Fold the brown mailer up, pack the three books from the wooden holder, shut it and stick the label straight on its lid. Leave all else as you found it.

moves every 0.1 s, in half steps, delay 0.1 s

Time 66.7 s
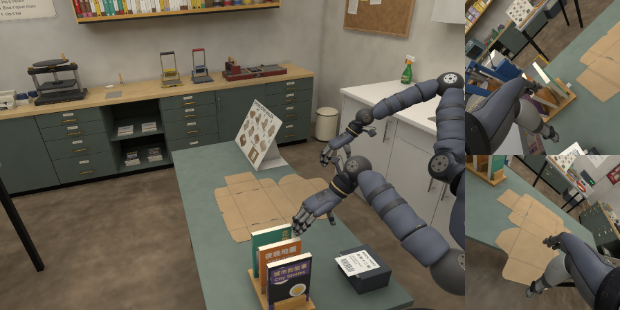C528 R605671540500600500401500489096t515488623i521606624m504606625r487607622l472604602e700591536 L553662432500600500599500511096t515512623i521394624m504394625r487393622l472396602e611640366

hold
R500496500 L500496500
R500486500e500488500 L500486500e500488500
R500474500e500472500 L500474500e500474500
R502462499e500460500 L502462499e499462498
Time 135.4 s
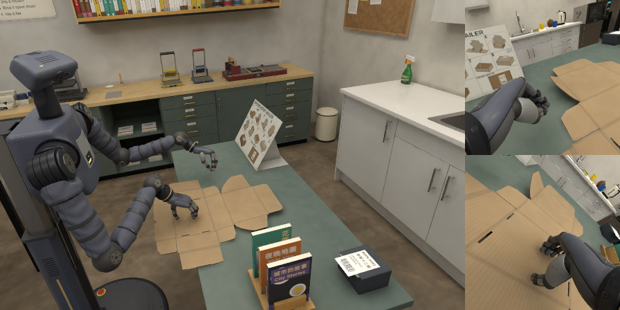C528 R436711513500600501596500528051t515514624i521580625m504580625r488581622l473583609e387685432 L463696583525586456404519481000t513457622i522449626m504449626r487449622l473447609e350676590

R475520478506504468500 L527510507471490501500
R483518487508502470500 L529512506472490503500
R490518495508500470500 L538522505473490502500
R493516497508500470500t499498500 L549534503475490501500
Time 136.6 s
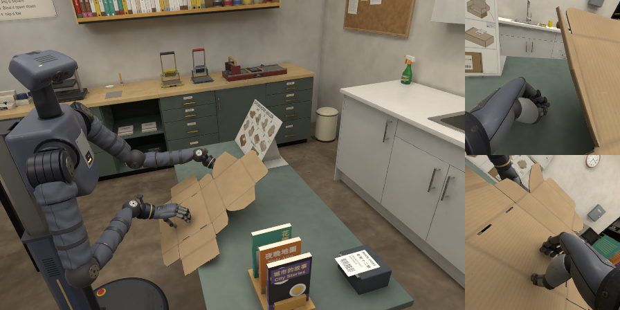C528 R431716509544589512586454523052t515514624i521580626m504580625r488581622l473583609e373685418 L488708564530568434406508466000t513457622i522449626m504449626r487449622l473447609e372673577

R507506500495500515500i501501500 L518494449e513492499
R509504499492500526500 Le505498501
R510504501491500531500i501501500 L503502501
R510504501490500534500
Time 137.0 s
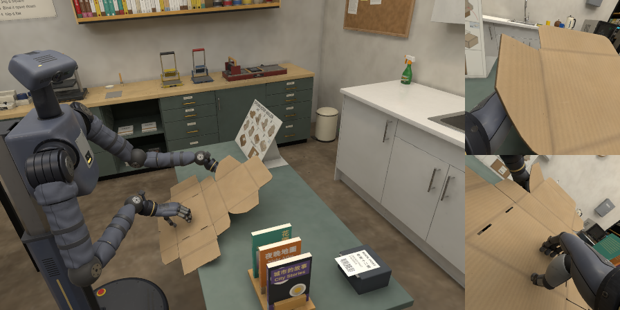C528 R432716509533594509591466524051t515514624i521580625m504580625r488581622l473583609e375685419 L491707555531568434406508466000t513457622i522449626m504449626r487449622l473447609e374672576

R510508501490500534500
R510510501490500534500 L500494500
R507514500490500534500i500502501 L492464498499502503500
R507518500489500532500t499499501 L482430497
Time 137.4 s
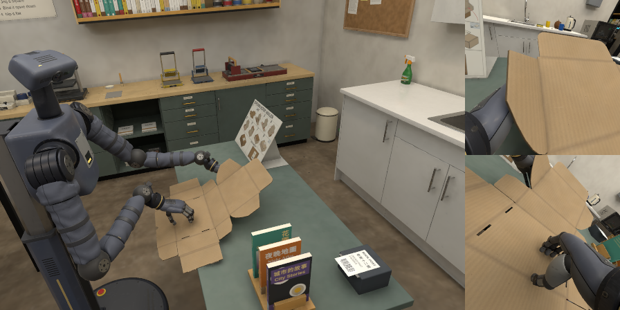C528 R432714509512599503596488525052t515513624i521579625m504579625r488581622l473583609e379685424 L490706555530568434406508466000t513457622i522449626m504449626r487449622l473447609e374672576

R503520501493500523500i500503501m500502501 L467418492495506503500
R499522498t499500500i501504501 L452428487492510507500t501500500
Rt500501500i501505501 L439444483489512509500
L427458483489514509500
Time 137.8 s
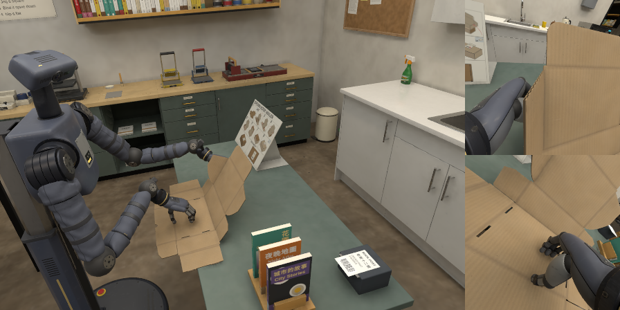C528 R433714510502600501597498525051t514512625i521578625m504579625r488581622l473583609e383685428 L482689553525567430405504470000t513457622i522449626m504449626r487449622l473447609e369672582

Rt501501500i501505501 L418480484488516512500
Ri501506501 L416500485488516512500
Rm501503501 L417520482487514510500
L418534479489512509500
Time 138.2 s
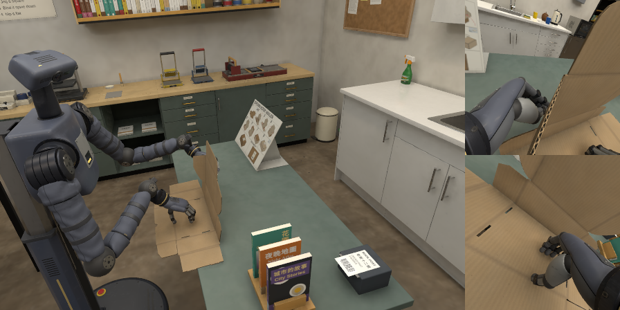C528 R433714510502600501597498525051t515513625i521579625m504580625r488581622l473583609e382685428 L463686549513562422402495480000t513456622i522449626m504449626r487449622l473447609e358675587

Rt500500499i501506500 L419542478492510507500
Ri501506500m500502501 L423546481
L434542484
L453532488t501496498i499505498m500503498r500502499
